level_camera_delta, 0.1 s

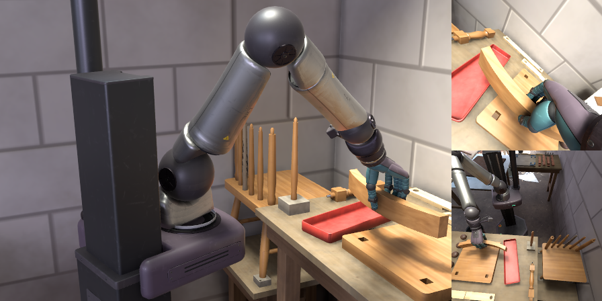R 365 458 1153, -1 100 2, 86 0 50, 19, tips 15 27 125, 21 62 126, 5 60 125, -13 57 122, -28 57 110. Base. Camera 595, 0 27 96, 100 1 0

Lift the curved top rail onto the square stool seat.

R512537443500501500484t500519495i500490497m500495498r500495498l500501500
